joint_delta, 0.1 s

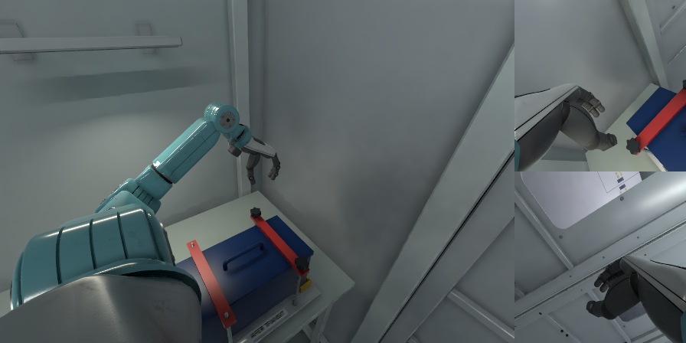R joints -12 30 23 131 16 -57 5, 432 -444 1027, 43 -31 -85, 89 -1 46, 30, tips 15 24 124, 21 69 125, 4 69 125. L joints 0 61 34 104 71 -85 -10, 403 524 1085, 0 -1 -100, -99 13 0, 48, tips 15 -15 125, 21 -78 125, 4 -78 126. Torso joints 383. Base. Head 57 33. Camera 92 75 1460, 46 70 -54, 84 -54 0

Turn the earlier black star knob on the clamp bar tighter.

R500500500500499500500500t500500500m500499500 L466458513501471527469501t500500500i500500500m500500500 B500500500
